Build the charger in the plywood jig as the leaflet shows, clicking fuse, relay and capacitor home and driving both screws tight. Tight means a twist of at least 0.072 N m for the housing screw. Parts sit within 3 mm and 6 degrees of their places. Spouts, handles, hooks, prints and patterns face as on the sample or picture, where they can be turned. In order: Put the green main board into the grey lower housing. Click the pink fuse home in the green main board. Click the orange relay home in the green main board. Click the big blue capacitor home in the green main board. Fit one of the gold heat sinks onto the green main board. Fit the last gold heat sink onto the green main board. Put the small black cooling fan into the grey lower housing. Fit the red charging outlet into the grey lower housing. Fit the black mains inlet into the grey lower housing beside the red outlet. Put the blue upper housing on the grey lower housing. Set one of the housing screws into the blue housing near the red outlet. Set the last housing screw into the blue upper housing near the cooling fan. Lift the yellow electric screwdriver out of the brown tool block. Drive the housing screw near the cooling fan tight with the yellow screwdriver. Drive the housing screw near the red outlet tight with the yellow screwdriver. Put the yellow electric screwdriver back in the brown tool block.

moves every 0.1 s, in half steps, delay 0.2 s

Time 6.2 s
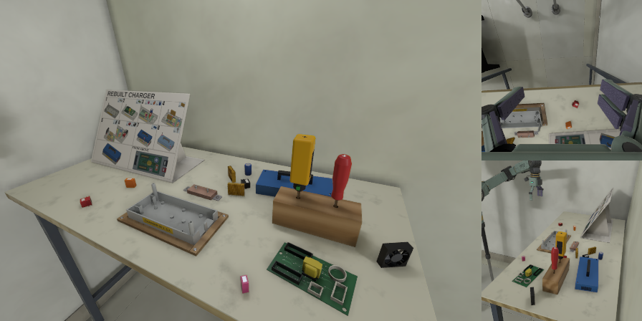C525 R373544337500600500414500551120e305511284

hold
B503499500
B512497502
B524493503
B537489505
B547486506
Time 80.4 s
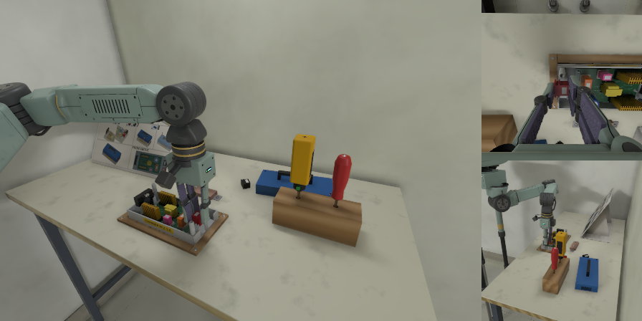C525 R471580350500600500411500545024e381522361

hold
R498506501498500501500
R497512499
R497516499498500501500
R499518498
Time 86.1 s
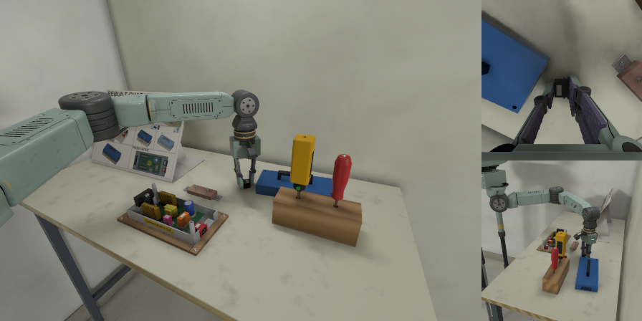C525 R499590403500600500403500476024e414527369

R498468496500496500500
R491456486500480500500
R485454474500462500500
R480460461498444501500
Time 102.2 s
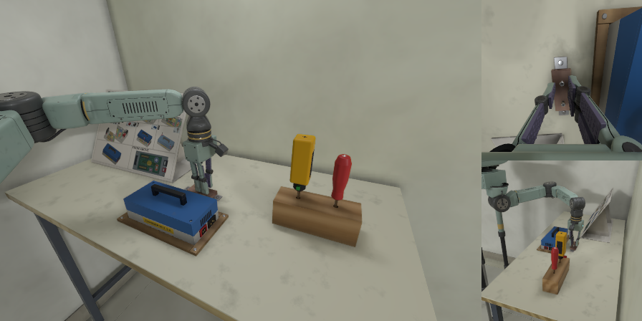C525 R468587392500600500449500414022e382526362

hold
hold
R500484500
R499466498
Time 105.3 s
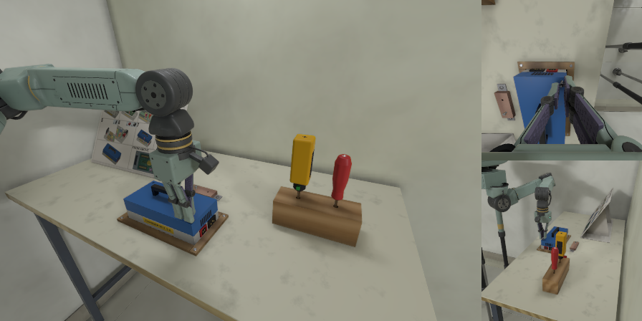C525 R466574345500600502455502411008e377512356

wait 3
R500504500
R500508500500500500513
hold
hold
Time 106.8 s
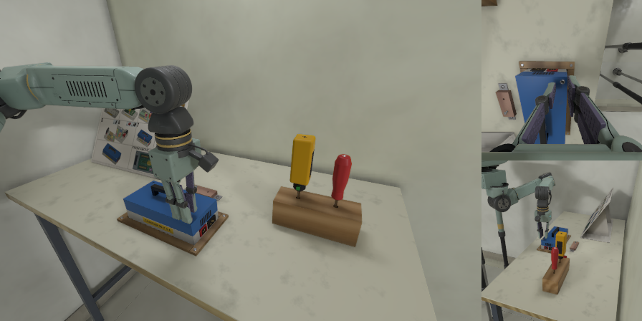C525 R466571346500600502455502411021e376512356

R486466584
R485488595500502500500
R486506597500504500500
R486522597500504500500
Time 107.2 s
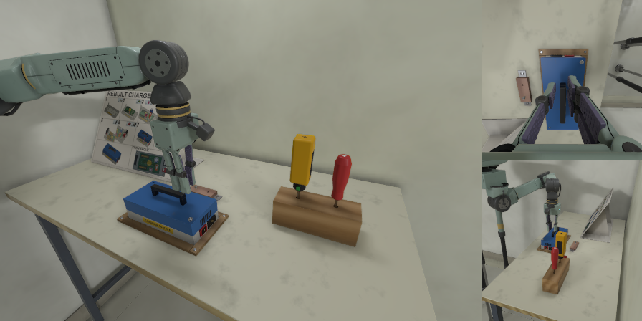C525 R464562360501600501454501411021e374511354

R486534593500504500500
R487544590501506502500
R489548585501506502500
R492552577
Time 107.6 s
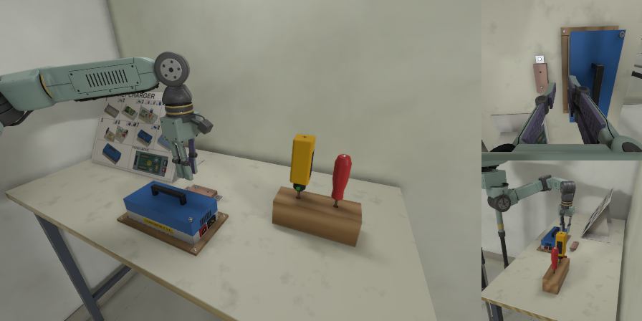C525 R460568381501600500452500413021e374516356

R492552563
R494546540502502499500
R500536518
R503520505
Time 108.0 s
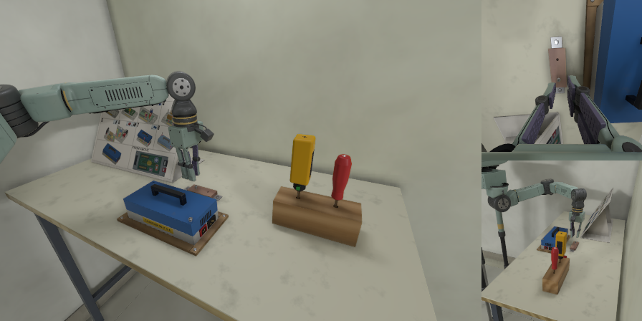C525 R458578396500600499450500414021e376522359

R501506502
hold
hold
hold
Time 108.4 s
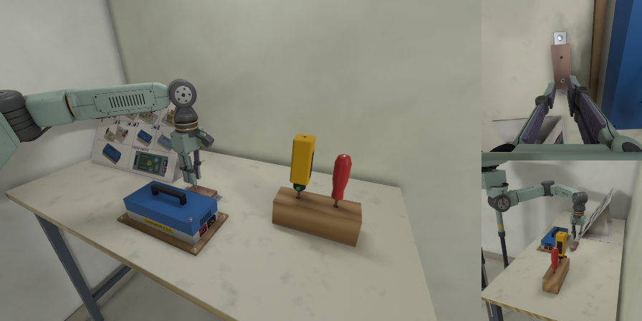C525 R458582397500600500449500414021e376525359

R499510498
R498520496500498500500
R499522498
R498518501
R500514500
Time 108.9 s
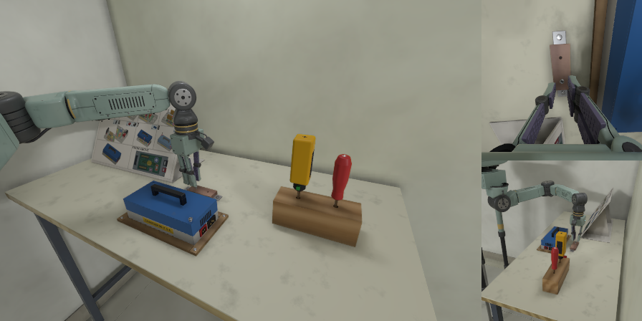C525 R458584397500600500449500414021e376526359

R500510500500500500479
R500506500
R500504500
hold
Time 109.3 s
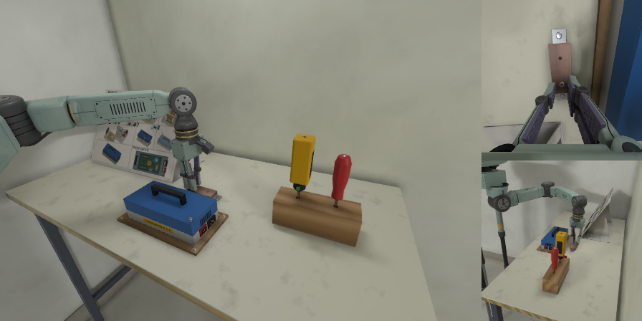C525 R458587397500600500450500414021e376527359

hold
hold
hold
hold
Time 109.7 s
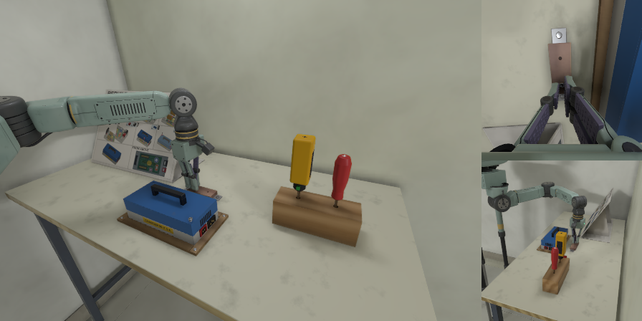C525 R458587397500600500450500414009e376527359

R500486500
R498470501
R492452497
R481442493500498500500
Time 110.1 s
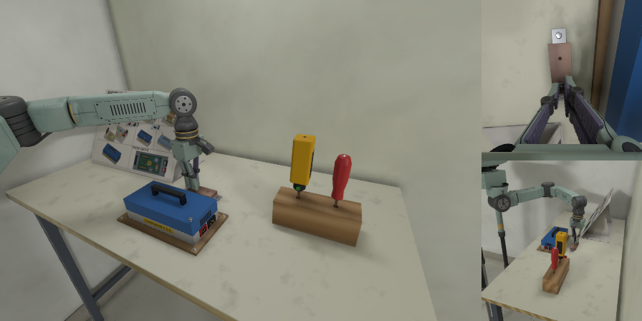C525 R458586397500600500450500414008e376527359

R459444484498494501500
R438452476498490501500
R423458472500492500500e437488455
R418460470500496500500
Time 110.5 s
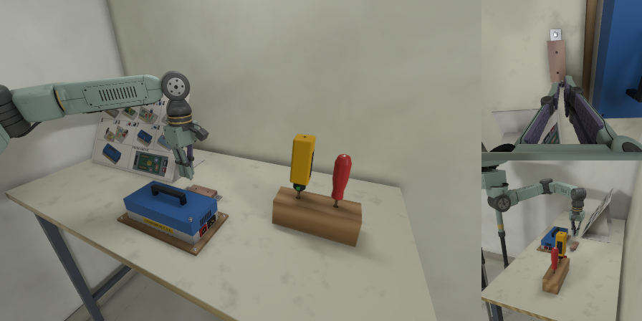C525 R454575395500600500451500413008e372521356

R422472470
R434486471
R456506481
R476516491
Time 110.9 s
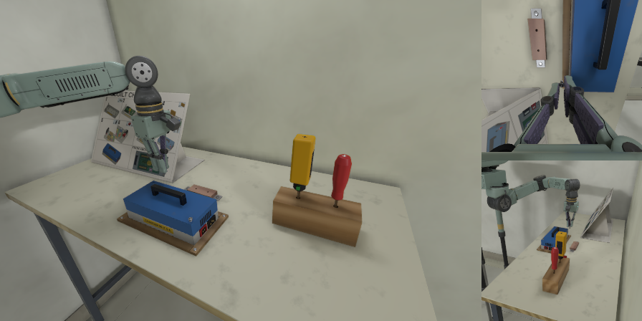C525 R437567389501600501455501411008e358519345

R492514497
hold
hold
hold
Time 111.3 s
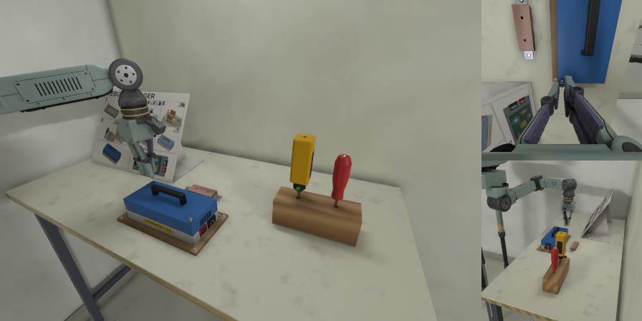C525 R431569386500600500455500411008e353520341

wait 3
R498508501
R497516499
R497520499
R500518500502500499500
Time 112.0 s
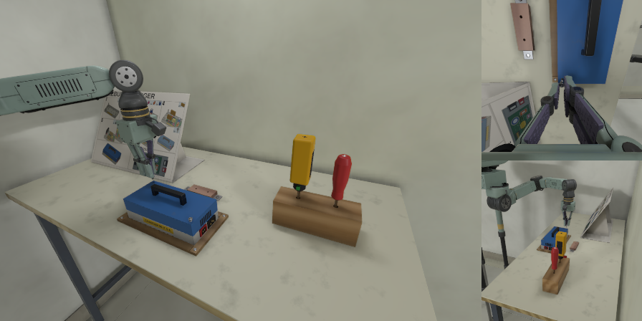C525 R431570386500600500455500411008e353520341

R500514500
R500512500
R500508500
hold
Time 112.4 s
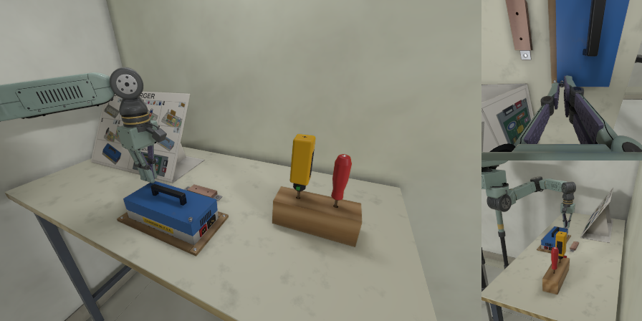C525 R430574386500600501455501411008e352522341

hold
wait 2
R498504501
R498506501500500500513
R500506500
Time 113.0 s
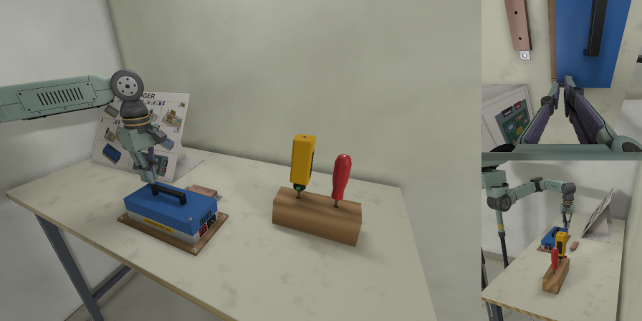C525 R430574386500600501455501411008e352523341

hold
hold
R500502500
hold
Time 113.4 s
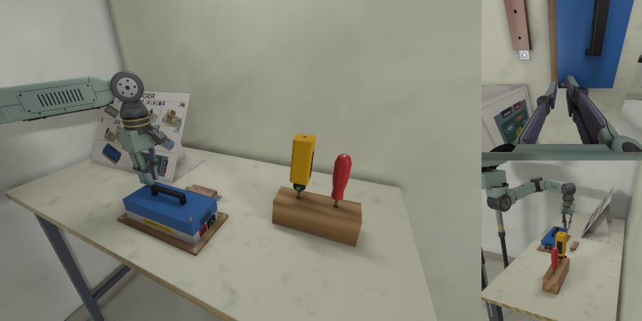C525 R430575386500600501455501411020e352523341

hold
hold
R502486499
R506468499
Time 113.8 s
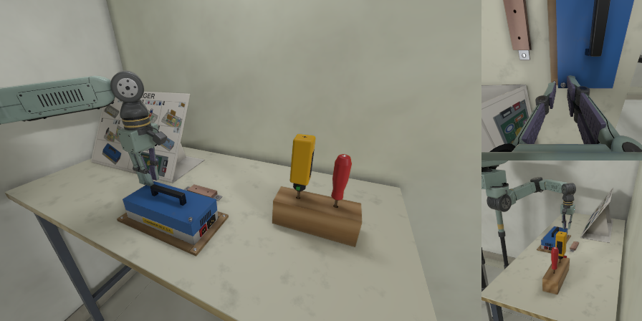C525 R430575386500600501455501411021e352523341

R526450494
R549442491500500500540
R571442487500498500540
R584446485500498500540
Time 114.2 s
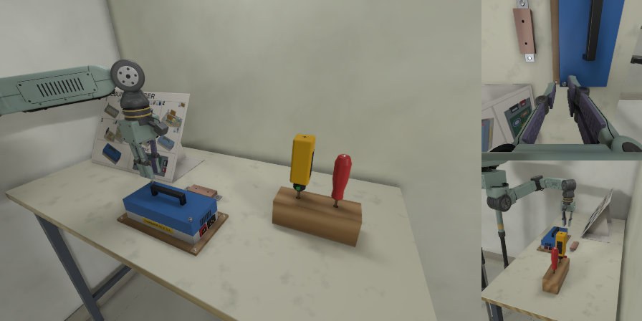C525 R434568385500600501455501411021e354520342

R592448484500500500538
R593452481
R594454480
R594456480
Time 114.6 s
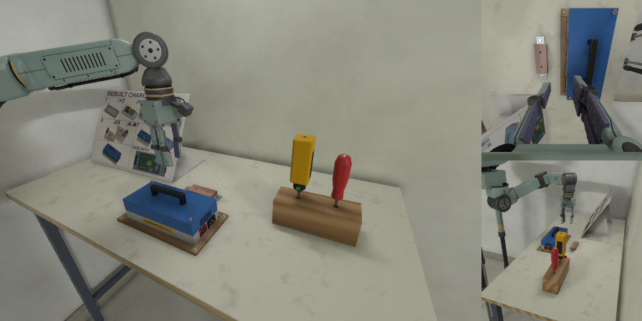C525 R452556382500600501455501411044e366512350

R596456479
R595456477499498498500
R597456477
R593458476
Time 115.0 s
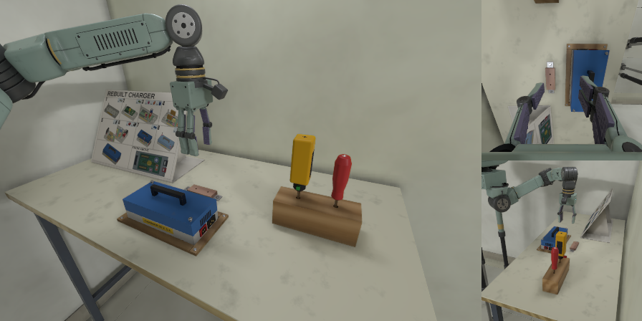C525 R472546378500600501455501411062e384504357

R596458475500500500500
R596460473500498500500
R596462473
R596464473
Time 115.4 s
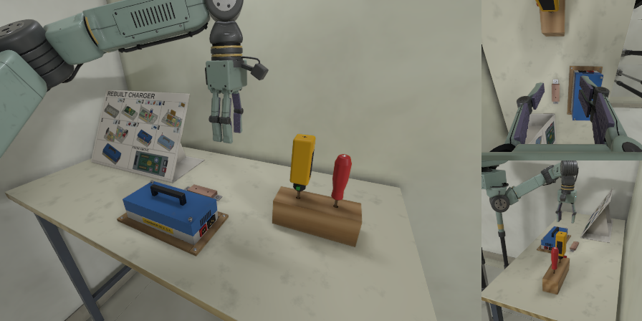C525 R493537372500600500456500410062e403498360

R598466469
R598472469
R587488475
R580502478501498497500
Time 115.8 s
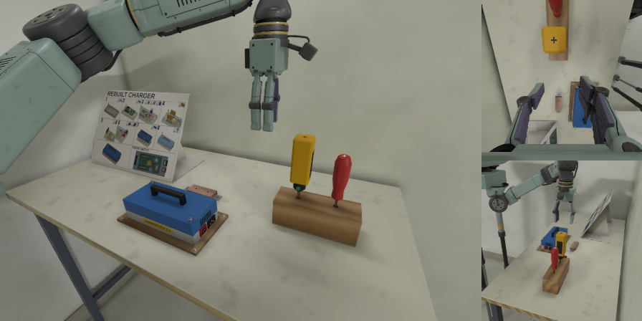C525 R513530366500600500457500410062e424493358

R559510485
R541512489
R520508495
hold
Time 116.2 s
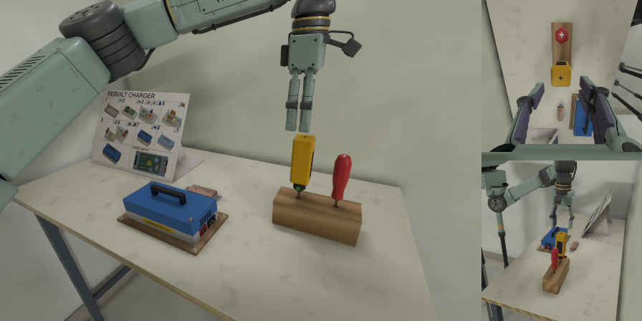C525 R529530362500600500458500409062e441493355

R501500502500500500500
hold
hold
hold
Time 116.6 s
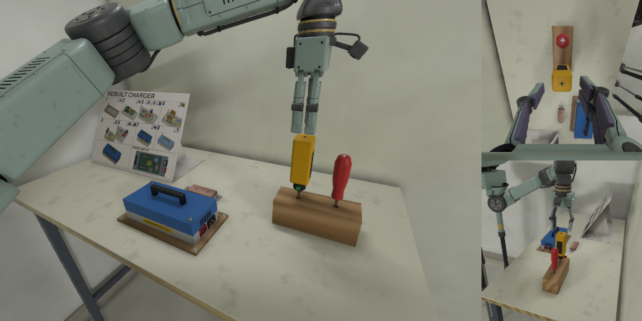C525 R530530362500600500458500409062e443494355

R498506501
R498514501
R498516501498500501500
R498516501
R497524499
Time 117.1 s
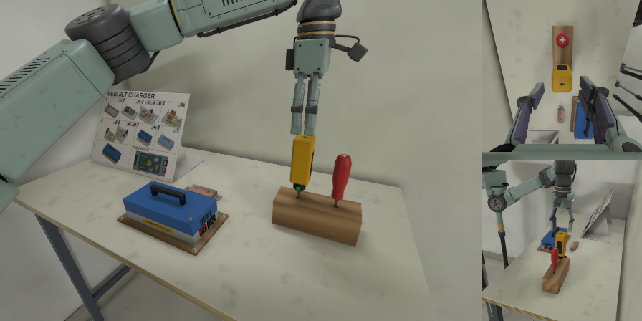C525 R530532362500600500458500409062e443494355

R499534498
R500546500
R501554502
R500558500
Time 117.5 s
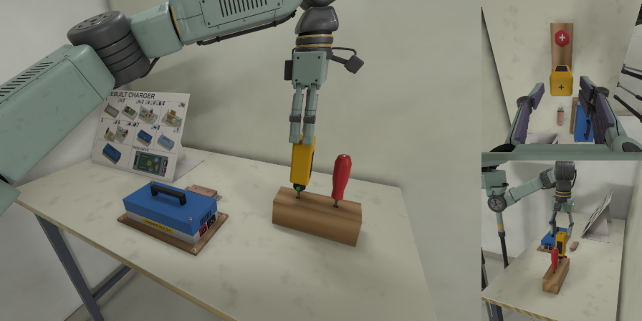C525 R530537362500600499458499409062e442496357

R500556500
R500544500
R500530500500500500460
R500518500500500500460
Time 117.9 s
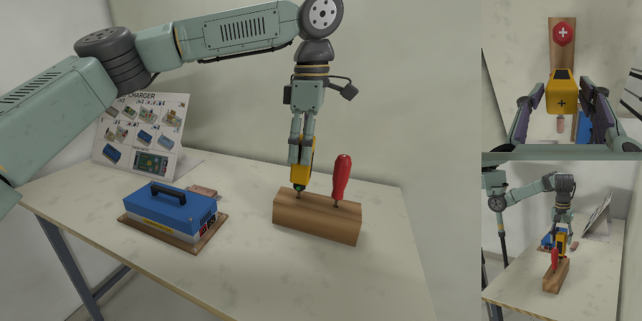C525 R530549362500600499458499409062e441501359

R500508500500500500460
R500502500500500500460
R500500500500500500460
R500500500500500500490
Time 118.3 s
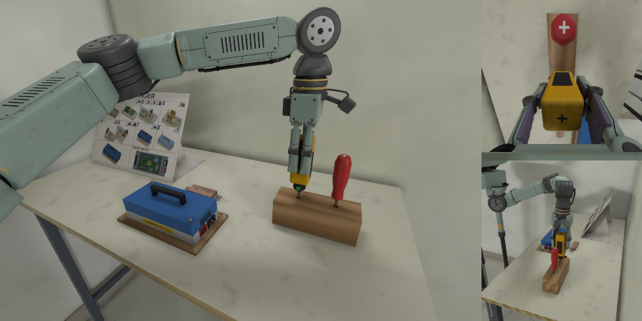C525 R530553362500600499458499409046e440503360

R500500500500500500490
R500500500500500500490
hold
hold
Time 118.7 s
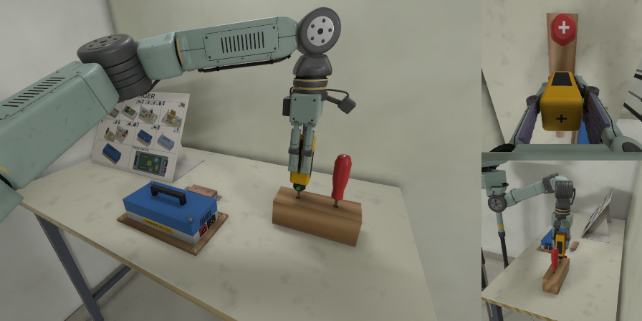C525 R530553362500600499458499409042e440503360

R500484500
R500466500
R500444500
R500428500
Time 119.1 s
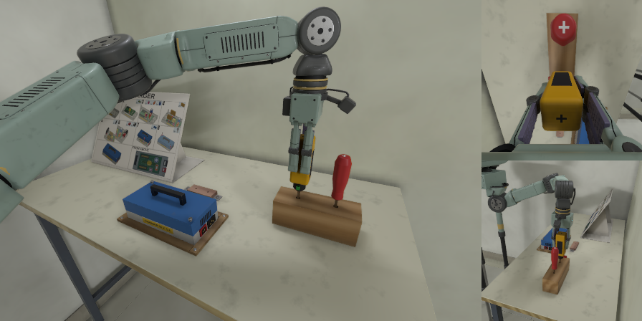C525 R530552362500600499458499409042e440503360

R500422500
R496428500
R476442505
R452454511
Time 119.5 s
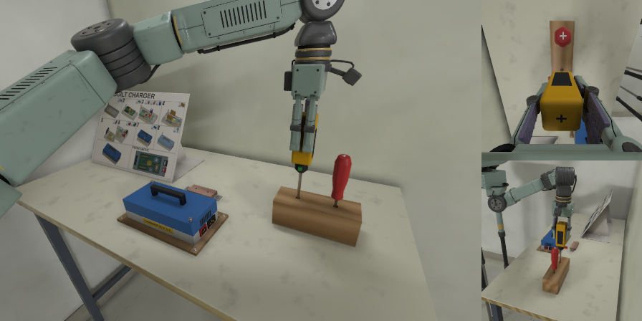C525 R530539362500600499458499409042e442497357

R423470520
R405484524
R394494528
R394498528
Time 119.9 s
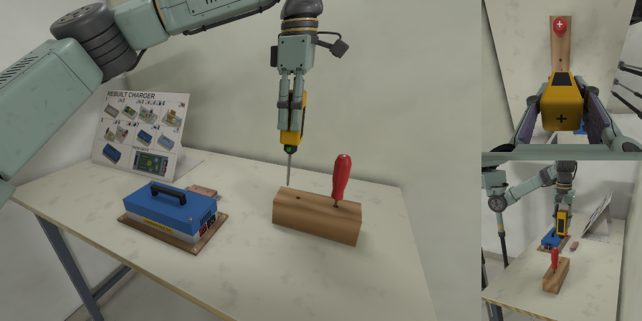C525 R521529364500600500458500409042e434493357

R397500526
R394502528501502502500
R391502527
R393502526
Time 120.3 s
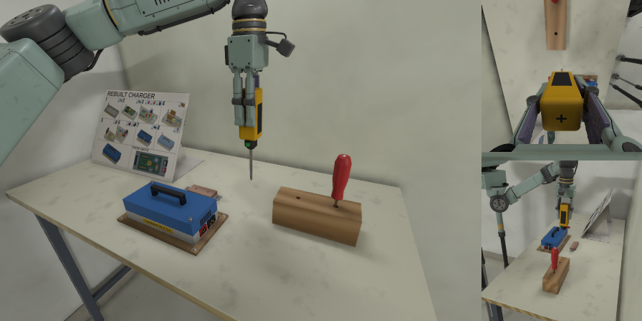C525 R499529370500600500458500409042e413493358

R396504524498500501500
R393504526e410514478
R393504526e415516474
R396502524500502500500e420520471
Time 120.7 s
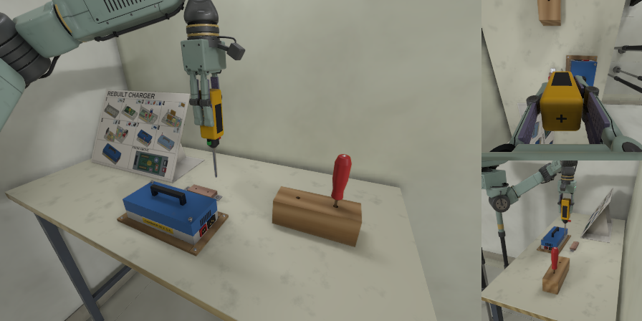C525 R476529375500600500457500410042e392496356

R393504526e421524468
R395504525e427522466
R401502524e437518465
R411502522501502502500e445494453
